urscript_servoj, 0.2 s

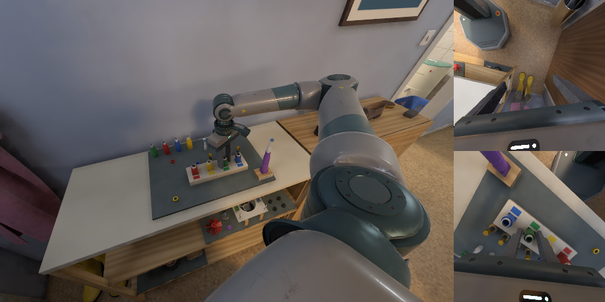R joints 82 71 -92 123 -98 83 -134, 472 -392 57, 0 0 -100, -10 99 0, 40. L joints -17 118 17 113 114 -78 29, 470 479 257, 0 0 -100, 0 100 0, 128. Torso joints 709. Base. Head -44 44. Camera 113 -57 598, 51 -50 -70, -70 -72 0
servoj([1.4341, 1.2440, -1.6096, 2.1419, -1.7033, 1.4515, -2.3382]) # right
rq_move(175) # right
servoj([-0.3031, 2.0573, 0.2976, 1.9729, 1.9877, -1.3585, 0.5045]) # left
rq_move(0) # left
set_torso([0.709])
set_base([0.000, 0.000, 0.0000])
set_head([-0.7696, 0.7690])

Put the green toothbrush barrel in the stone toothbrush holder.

servoj([1.4361, 1.2425, -1.6084, 2.1398, -1.7007, 1.4539, -2.3394]) # right
set_base([0.000, 0.000, 0.0004])
